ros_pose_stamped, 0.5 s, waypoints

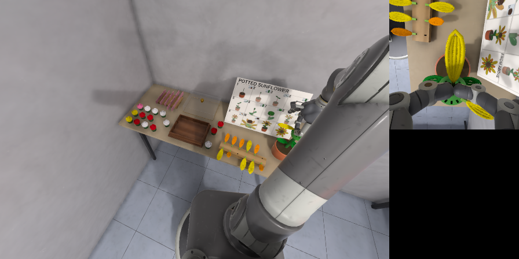R 488 -287 225, 2 3 -100, 96 -27 1, 0, tips 0 -13 158, 30 111 168, 0 9 160, -30 111 168. Base. Camera 13 164 812, 58 6 -81, 10 -99 0
pose: {position: {x: 0.4882, y: -0.2869, z: 0.2247}, orientation: {x: -0.795, y: -0.606, z: -0.018, w: 0.008}}
gripper: {position: 0.0000}
thumb: {thumb_x: 0.0000, thumb_y: -0.0133, thumb_z: 0.1580}
index: {index_x: 0.0303, index_y: 0.1105, index_z: 0.1679}
middle: {middle_x: 0.0000, middle_y: 0.0088, middle_z: 0.1603}
ring: {ring_x: -0.0303, ring_y: 0.1108, ring_z: 0.1677}
base: {forward: 0.0000, left: 0.0000, turn_left: 0.000}

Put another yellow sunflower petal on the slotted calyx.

pose: {position: {x: 0.4864, y: -0.2891, z: 0.2147}, orientation: {x: -0.795, y: -0.606, z: -0.018, w: 0.009}}
thumb: {thumb_x: 0.0000, thumb_y: -0.0110, thumb_z: 0.1568}
index: {index_x: 0.0303, index_y: 0.1104, index_z: 0.1680}
middle: {middle_x: 0.0000, middle_y: 0.0054, middle_z: 0.1587}
ring: {ring_x: -0.0303, ring_y: 0.1108, ring_z: 0.1678}
base: {forward: -0.0002, left: 0.0000, turn_left: 0.001}
